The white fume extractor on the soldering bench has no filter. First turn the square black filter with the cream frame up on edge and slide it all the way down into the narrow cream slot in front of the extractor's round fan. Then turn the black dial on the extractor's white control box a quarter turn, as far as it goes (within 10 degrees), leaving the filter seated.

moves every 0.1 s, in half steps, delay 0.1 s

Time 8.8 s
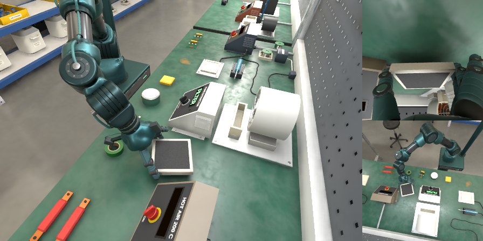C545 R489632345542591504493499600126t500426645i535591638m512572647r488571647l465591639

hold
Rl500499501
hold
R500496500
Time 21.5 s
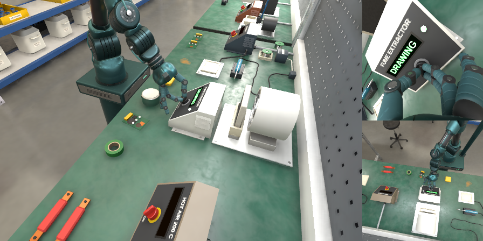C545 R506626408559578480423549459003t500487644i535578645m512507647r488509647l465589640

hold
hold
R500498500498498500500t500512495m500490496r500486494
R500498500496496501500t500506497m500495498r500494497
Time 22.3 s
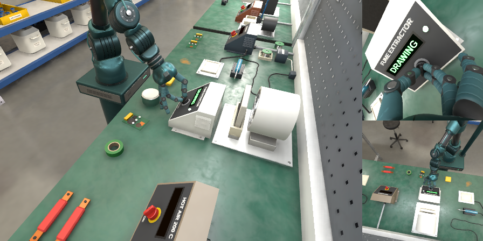C545 R506625408560578480424547455006t500486644i535577645m512509647r488511648l465589640

R488482504t500498500m500501500r500502500
R477464508t500494500i500505498m500506499r500506499l500502498
R465434512t500491500i500515492m500511499r500509499l500506495
R460412515t500489500i500517491m500513499r500511499l500506496
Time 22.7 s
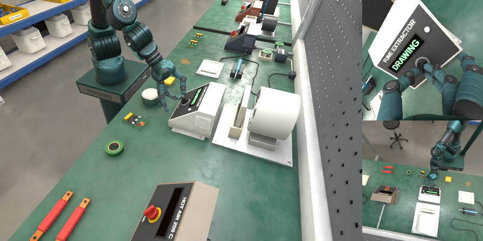C545 R503620410560578480425546453012t500483644i535580644m512512647r488514647l465588640

R461400512t500487500i500515490m500512500r500511500l500513490
R471410509t500489500i500511492m500510500r500509500l500511491
R483442507t500493500i500508493m500506500l500506495
R496478503t500497500l500504497
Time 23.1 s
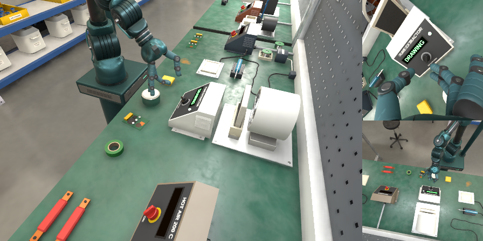C545 R496601412560578480425546453037t500471645i535599633m512526647r488526647l465597634

R500498500i500502498
Ri500502498
Rl500504497
hold
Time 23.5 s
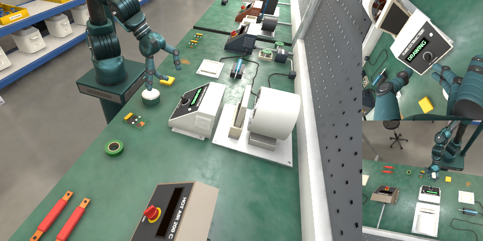C545 R496600412560578480425546453040t500470645i535598633m512528646r488528647l465600631

Ri500503498
hold
Ri500504496l500502498
Ri500503497
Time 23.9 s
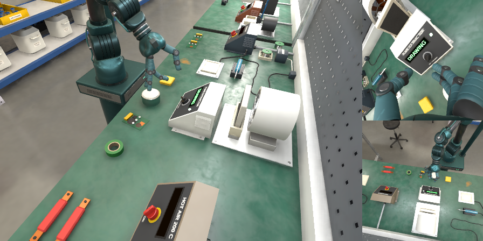C545 R496601412560578480425546453040t500470645i535600632m512528646r488528647l465601631

hold
hold
hold
hold
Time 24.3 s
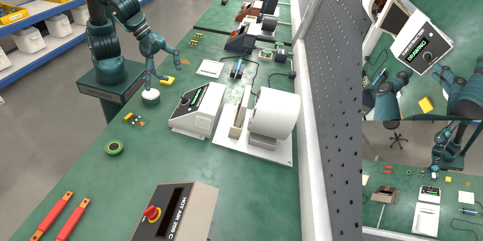C545 R496601412560578480425546453040t500470645i535602629m512528646r488528647l465601631

hold
hold
hold
hold
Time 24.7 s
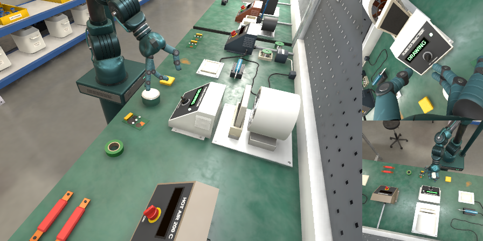C545 R496601412560578480425546453040t500470645i535602629m512528646r488528647l465601631

hold
hold
hold
hold
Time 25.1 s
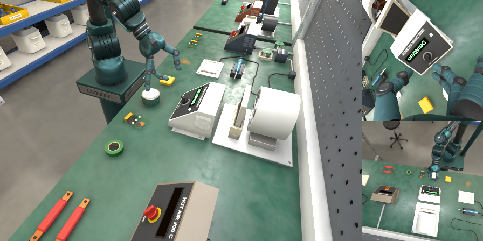C545 R496601412560578480425546453040t500470645i535602629m512528646r488528647l465601631

hold
hold
hold
hold
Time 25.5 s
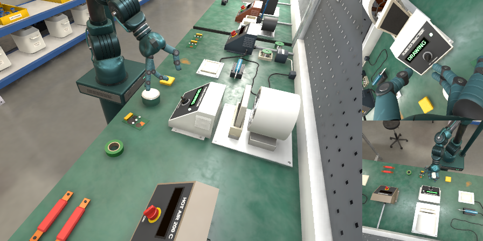C545 R496601412560578480425546453040t500470645i535602629m512528646r488528647l465601631

hold
hold
hold
hold
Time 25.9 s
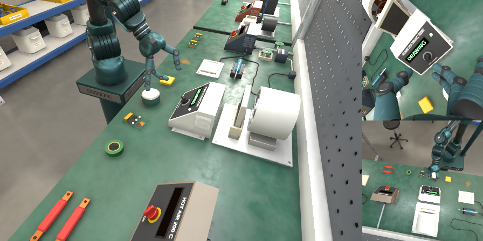C545 R496601412560578480425546453040t500470645i535602629m512528646r488528647l465601631

hold
hold
hold
hold
